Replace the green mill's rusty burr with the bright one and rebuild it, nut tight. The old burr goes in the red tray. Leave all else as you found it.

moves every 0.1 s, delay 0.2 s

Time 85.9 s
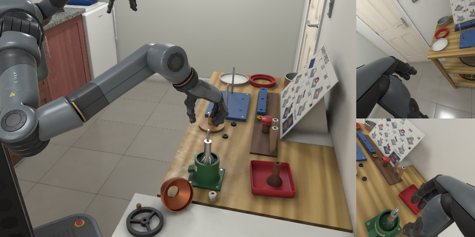C531 R517620445495599516597502522048t517514624i526579625m506578625r485577621e417600402 L440584634501600500411501454096t517513622i529394623m506393625r482393621e345591633

R488513465515495506500t500483497i502517498m500518499r498520499
R489515467516495506500t500486496i501514496m500515498r498517497
R490517471516495506500
R491519475515495506500
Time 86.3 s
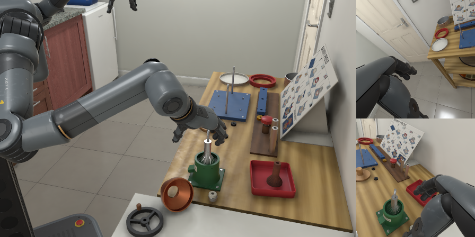C531 R511625430484591538595504530095t517492623i529603624m506602624r483601621e411605404 L440584634501600500411501454096t517513622i529394623m506393625r482393621e345591633

R492522478514495505500
R493524482512496505500
R494525487511497504500
R495525491509497504500
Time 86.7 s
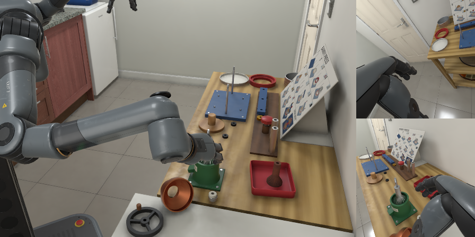C531 R506633420474578557592503538096t517483620i530610621m506611623r482611618e413607406 L440584634501600500411501454096t517513622i529394623m506393625r482393621e345591633

R496526494508497503500
R497526496508497503500
R498527498508498503500
R499527500507498503500
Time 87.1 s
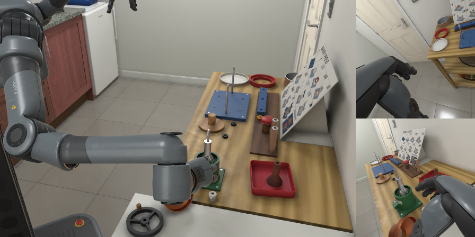C531 R503644416467567567590502543096t517483620i530611621m506611623r482611618e419609409 L440584634501600500411501454096t517513622i529394623m506393625r482393621e345591633

R499524501505498502500
R499519502504498502500
R499512501503499501500
R499505500
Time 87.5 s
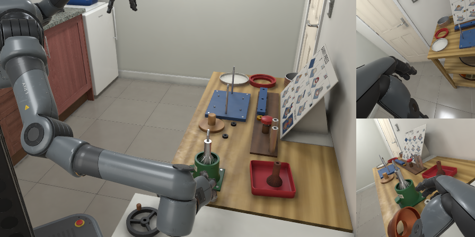C531 R502655417462557573589500546096t517483620i530611621m506611623r482611618e426610412 L440584634501600500411501454096t517513622i529394623m506393625r482393621e345591633

hold
R500500500
hold
R499503502
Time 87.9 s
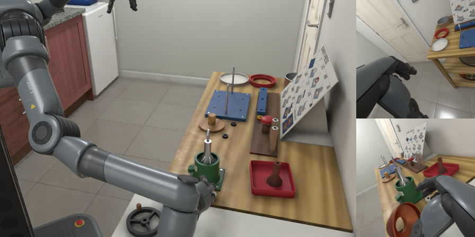C531 R502658417461555574588500547096t517483620i530611621m506611623r482611618e429610414 L440584634501600500411501454096t517513622i529394623m506393625r482393621e345591633

R498508505501500501500
R496515508501499501500
R495520511501498501500
R495520511501499501500
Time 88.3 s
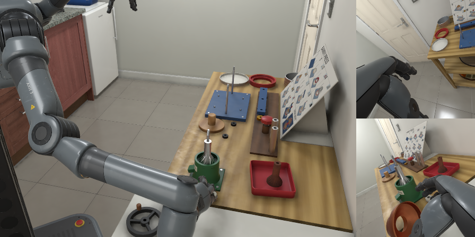C531 R502659418461555574588500547096t517483620i530611621m506611623r482611618e429610414 L440584634501600500411501454096t517513622i529394623m506393625r482393621e345591633

R495514510
R496508506t500505503i499495503m500494502r500496502
R498503502
Rt500506502i499494502r500496502
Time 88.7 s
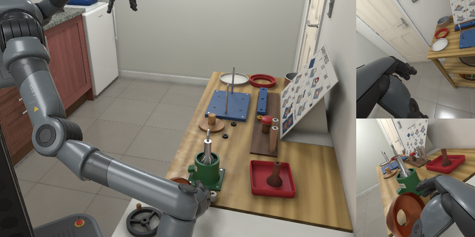C531 R499667423459553574587500549096t517483620i530611621m506611623r482611618e429613417 L440584634501600500411501454096t517513622i529394623m506393625r482393621e345591633

R500501500t500505502i499495502m500496501r500497501
Rt500503501i499495501m500495500r500496501
Rt500501500i500496500r501494500
Rt500498500i500496500m500496500
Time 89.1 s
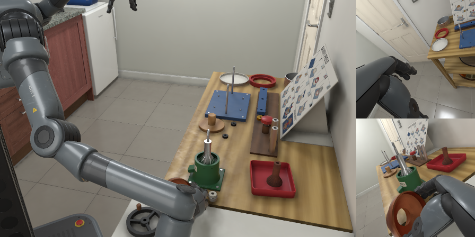C531 R499668423459553574588500548096t517489623i529602625m506605625r482607621e428614417 L440584634501600500411501454096t517513622i529394623m506393625r482393621e345591633

Rt500497499i500501500m500495500r500495500
Rm500495500r501494500
Rm500495500
Rm500495500r501495500
